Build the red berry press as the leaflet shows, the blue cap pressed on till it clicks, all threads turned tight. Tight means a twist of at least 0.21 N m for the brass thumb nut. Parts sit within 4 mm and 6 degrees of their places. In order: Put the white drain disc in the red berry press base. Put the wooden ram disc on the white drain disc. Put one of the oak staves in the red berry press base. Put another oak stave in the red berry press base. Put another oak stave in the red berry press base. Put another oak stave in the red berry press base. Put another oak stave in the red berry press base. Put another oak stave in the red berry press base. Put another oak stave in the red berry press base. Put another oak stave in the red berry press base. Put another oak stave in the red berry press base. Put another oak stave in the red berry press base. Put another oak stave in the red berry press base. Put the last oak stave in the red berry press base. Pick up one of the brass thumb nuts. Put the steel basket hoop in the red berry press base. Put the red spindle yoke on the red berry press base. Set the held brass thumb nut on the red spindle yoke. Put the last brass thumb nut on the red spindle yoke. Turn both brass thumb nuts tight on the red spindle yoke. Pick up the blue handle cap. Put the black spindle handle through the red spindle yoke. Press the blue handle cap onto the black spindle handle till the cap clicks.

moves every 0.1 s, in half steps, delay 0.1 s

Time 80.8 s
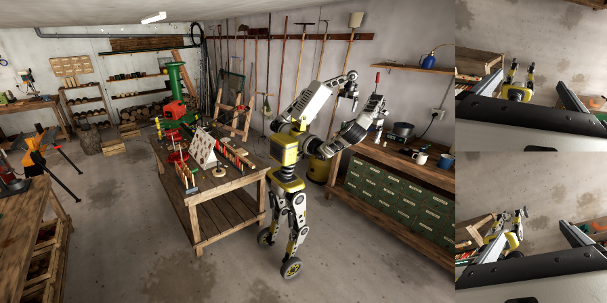C529 R687646529500600499543499409110e639613480 L694630611500600500543500410110e635609635

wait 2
B502500502
B506500507
B511500512
B517500517
B521500522
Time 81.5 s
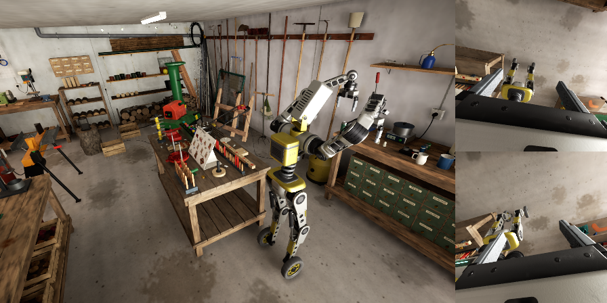C529 R690646533500600499545499411110e646613483 L695630614501600500545500411110e637609638

B526501527
R501500502 B530501532
B535501537
B539502542
L501502502 B543502546
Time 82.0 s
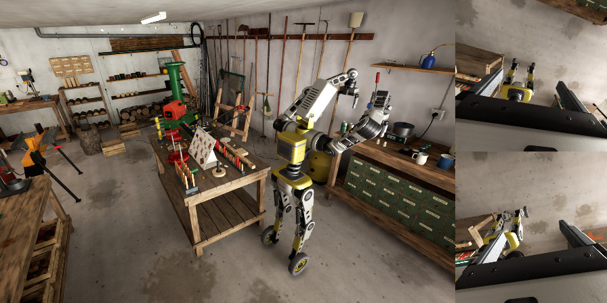C529 R709646551500600499555499416110e672613498 L705630633501600500555500417110e644609650

B547502551
R501500502 B551502555
L501500502 B555503558
B558503561
B561504565
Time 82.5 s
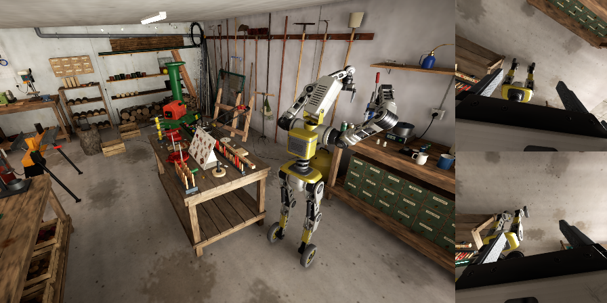C529 R735646588500600499570499429110e711613530 L714630667501600500571500429110e651609673

B563504568
R499500503 B566505571
B568505573
B570505575
B572505577
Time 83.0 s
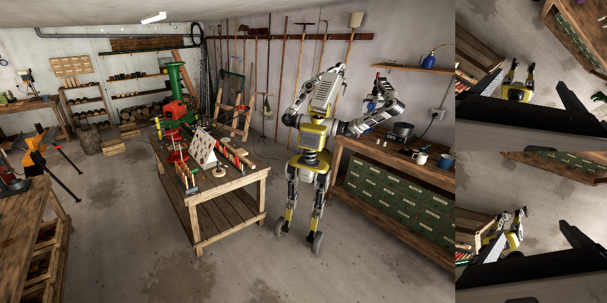C529 R756646636500600499585499447110e742613569 L717630708500600500585500448110e654609697

B574505579
B575505580
B575506581
B576506581
B576506581
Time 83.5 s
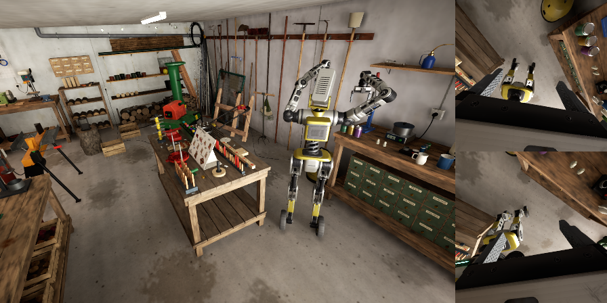C529 R765646709500600499597499477110e775613648 L705630765500600500598500478110e648609736

B576506581
B575506581
B574505580
B573505579
B572505577
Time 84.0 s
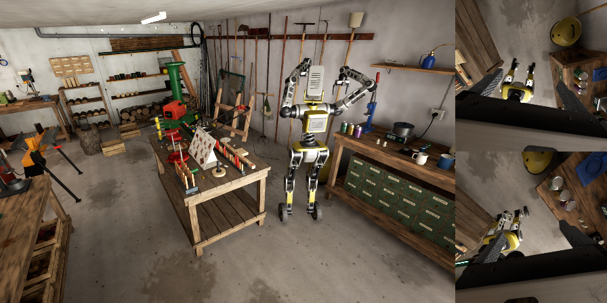C529 R754646769501600499600499504110e780613705 L681630806500600500600500505110e636609761

B570505575
B568505573
B566504571
B563504568
B560503564
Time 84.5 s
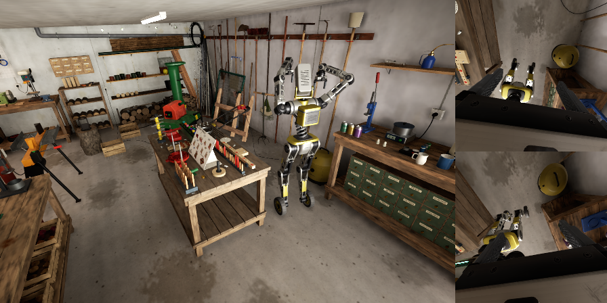C529 R726646825501600499595499532110e769613771 L646630841500600500595500532110e615609785

B557503561
B554503558
B551503554
B547502550
B543502546
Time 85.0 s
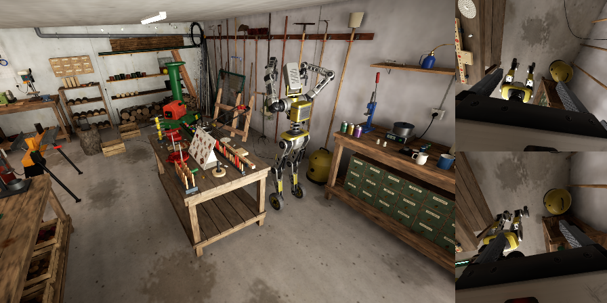C529 R690646866501600500584499554110e743613828 L608630862500600500584500554110e590609801

B539501541
B534501537
R502500499 B529501532
L502498499 B525501527
B521500522
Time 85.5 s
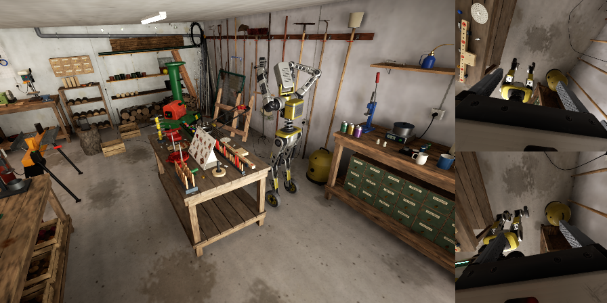C529 R667646884501600500576499564110e727613850 L586630869500600500576500565110e578609806

B516500517
R502500499 L503500501 B511500511
L504500499 B506500506
hold
hold
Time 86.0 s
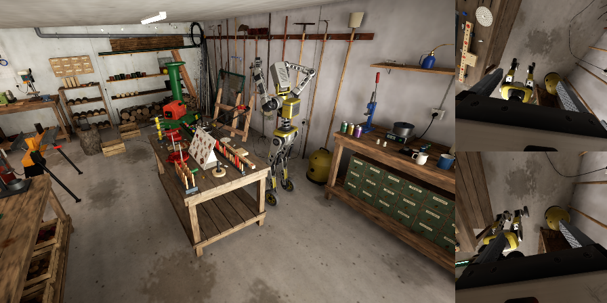C529 R656646891501600500573499569110e718613860 L577630872500600500572500569110e573610808

R502500499
hold
hold
L481524494500496500460
L460550488500494500460
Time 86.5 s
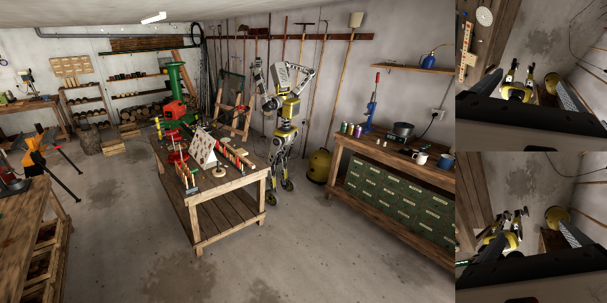C529 R657646891501600500573499569110e718613860 L577630872500600501572500569110e570609807

L443568482500490500460
L436578480500488500466
L436582480500488500500e437506458
L436582480500490500500e445510462
L436582480500490500500e448514467
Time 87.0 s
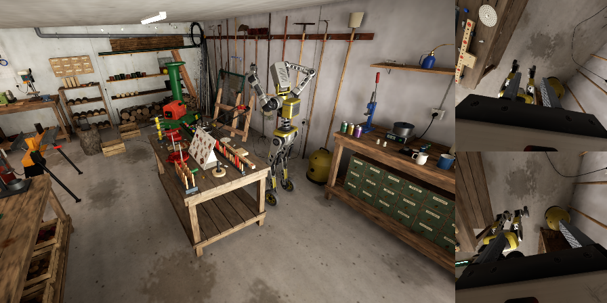C529 R657646891501600500573499569110e718613860 L561650867500600500565500576040e553610795

L434582481500488500500e450520471
L434580481500488500500e453522474
L436580480500488500500e456526477
L436580480500488500500e459526480
L436582480500488500500e462528481
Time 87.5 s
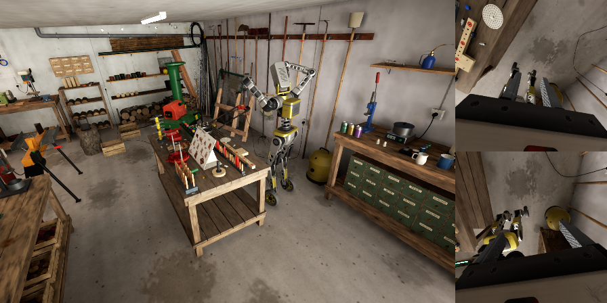C529 R657646891501600500573499569110e718613860 L545670862500600500557500582040e543614790

L434582481500490500500e456540483
L433582479500490500500e452550485
L433582479500488500500e452556483
L436580480501488502500e454558484
L436580480501488502500
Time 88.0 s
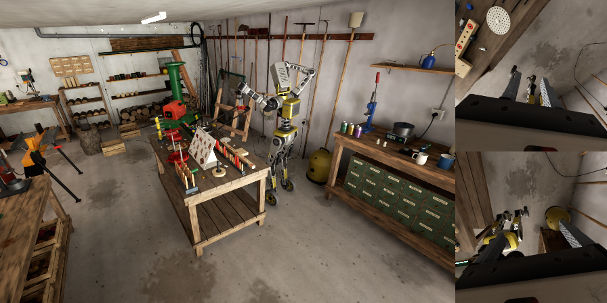C529 R657646891501600500573499569110e718613860 L528692856501600500548499587040e531626785

L436580480500488500500e465558491
L434582481500488500500e469560490
L434582481500490500500e477552493
L436582480500490500500e479554495
L436582480501488502500e479562495
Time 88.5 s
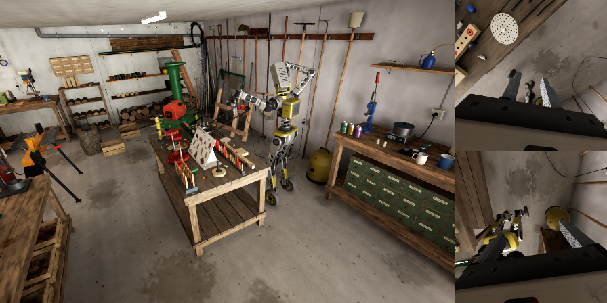C529 R657646891501600500573499569110e718613860 L509716850501600500538500592040e521644782

L434582481501488502500
L434582481500488500500
L436580480500488500500
L438580481500490500500
L452570485501492502500
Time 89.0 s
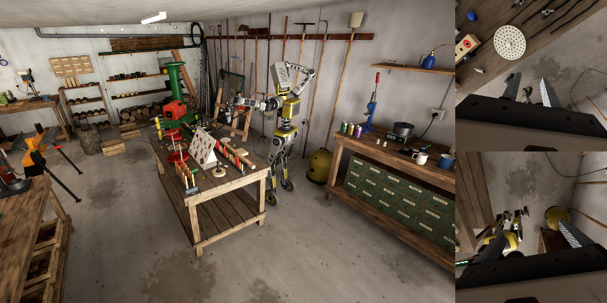C529 R657646891501600500573499569110e718613860 L493736846501600500529500596040e518657783

L470556492501494502500
L486530496
L496510499
hold
hold
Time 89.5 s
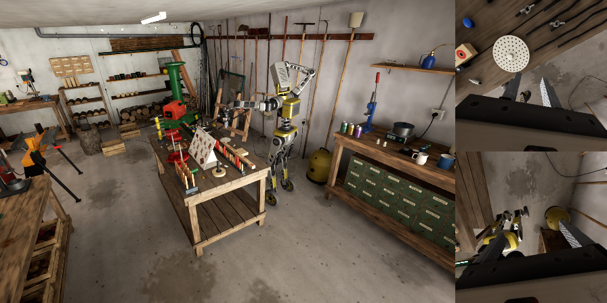C529 R657646891501600500573499569110e718613860 L485748843500600500524500597040e518665785

L493500473
L482504443
L475510422
L477520421
L484544448
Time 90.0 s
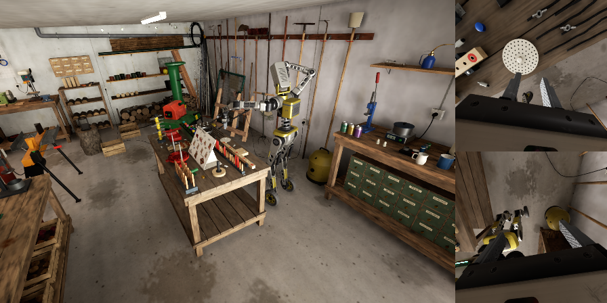C529 R657646891501600500573499569110e718613860 L482750831500600500524500597040e516665773

L495570480
L499582498
L500582500
L500576500
L501570502
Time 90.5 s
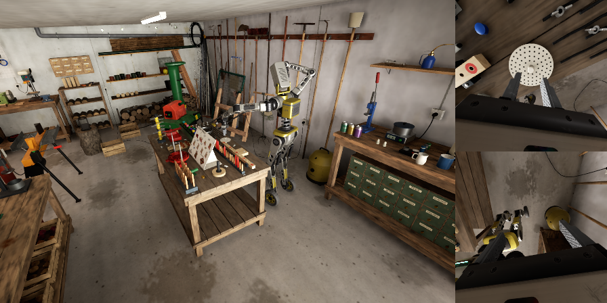C529 R657646891501600500573499569110e718613860 L480768826500600500524500597040e517677777

L501558502
L500544500
L499524498
L500508500
hold
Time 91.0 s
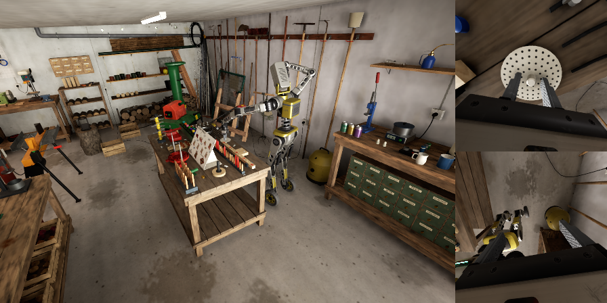C529 R657646891501600500573499569110e718613860 L480780826500600500524500597040e520685781

hold
L500500500500500500460
hold
hold
hold
L500484500
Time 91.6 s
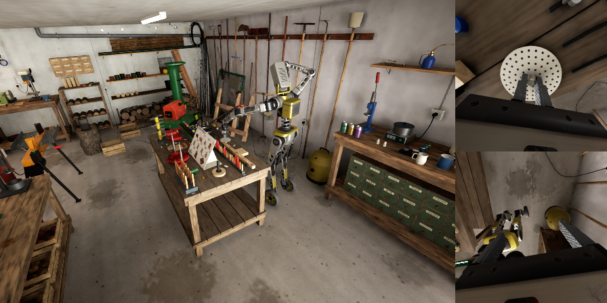C529 R657646891501600500573499569110e718613860 L480780826500600500524500597017e520685781

L500454500
L503426501
L509408501
L520402504
L537406508
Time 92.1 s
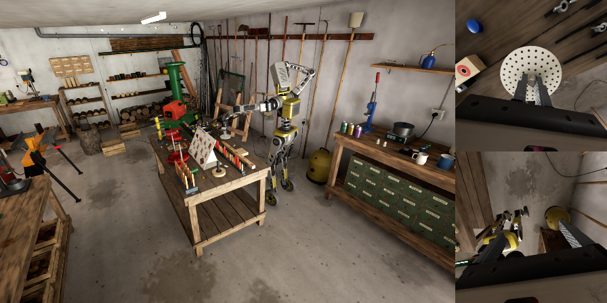C529 R657646891501600500573499569110e718613860 L481766827500600500524500597016e516675775

L550412510
L555414511
L555414513
L555414513e504448482
L555414513e506448487
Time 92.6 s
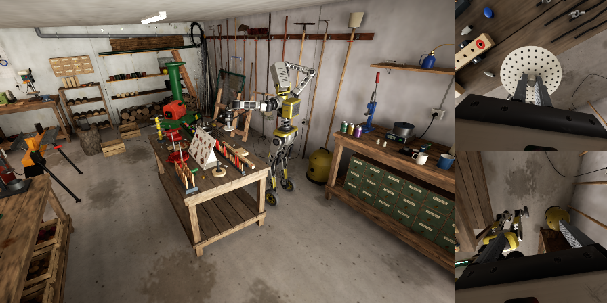C529 R657646891501600500573499569110e718613860 L495740830500600501524500597016e515656765

L557414512
L557416512
L555416513
L555416513
L558414514
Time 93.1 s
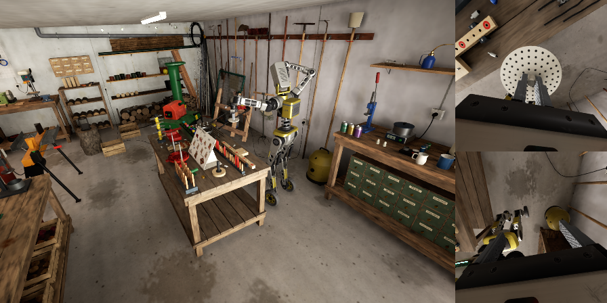C529 R657646891501600500573499569110e718613860 L510717833500600500524500597016e518645762

L551422512
L541438509e513464506
L527460505e510474505
L511482502
hold
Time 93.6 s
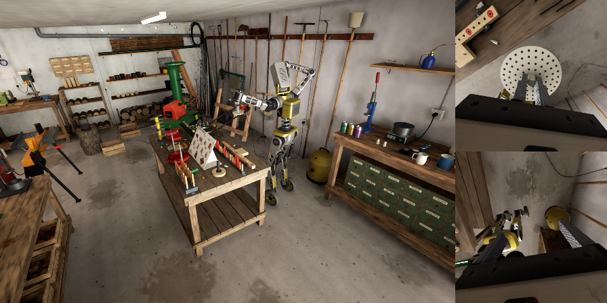C529 R657646891501600500573499569110e718613860 L521701835500600500524500597016e520638763

hold
hold
B499500499
B496500496
B491500491
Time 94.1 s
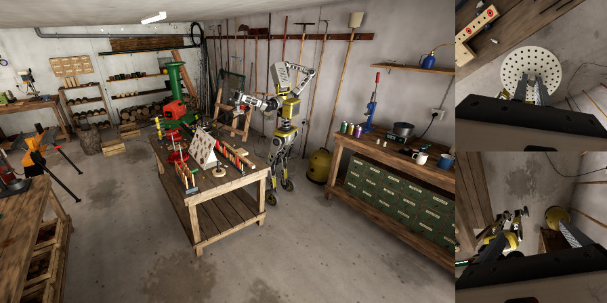C529 R657646890501600500573499568110e719613860 L521701835500600500525500597016e520638763

B486500487
B482500482
B478501478
L501500502 B473501473
B469501469
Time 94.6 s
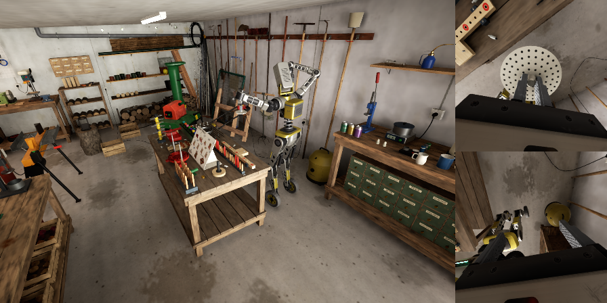C529 R671646881501600500578499563110e730613846 L531701836500600500532500595016e525638764

B465501465
R504500499 L502498499 B461501461
B457501457
L502498499 B453502453
B449503450
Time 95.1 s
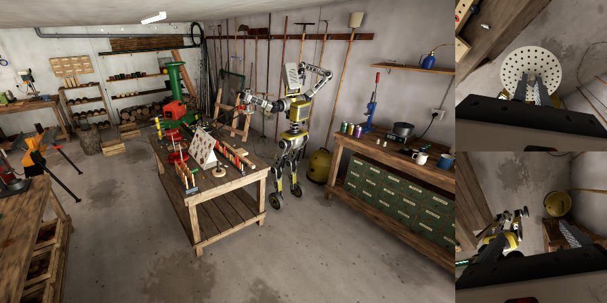C529 R699646858501600500586499551110e752614815 L553701835500600500546500589016e536638765

B446503446
B443503443
B441503440
B438503438
B435504435
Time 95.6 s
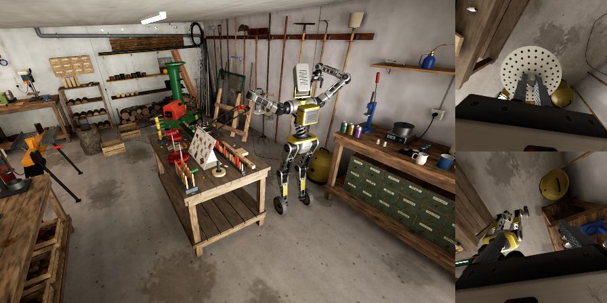C529 R727646824501600500594499533110e769614776 L580701829500600500562500579016e549638764

B432504432
B430505430
B429505429
L500500500 B427505428
B426505426
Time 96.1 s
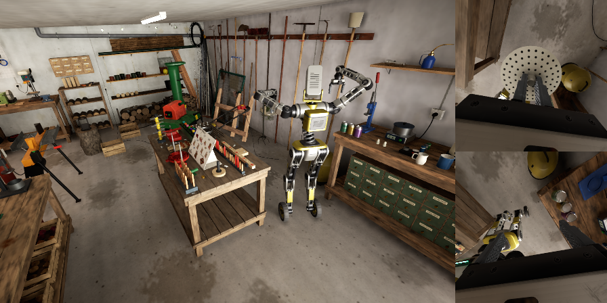C529 R756646764501600499600499505110e783614701 L617701810500600500581500558016e570638756

B425505425
B425505424
B424505424
B424506423
B424506423
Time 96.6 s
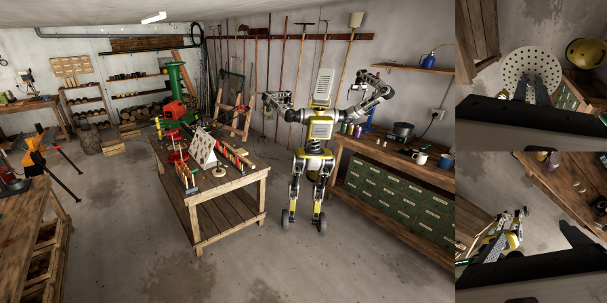C529 R767646698500600499597500477110e776614630 L647701782500600500594500533016e586638744

B424505424
B424505425
B426505426
B427505427
B429505428
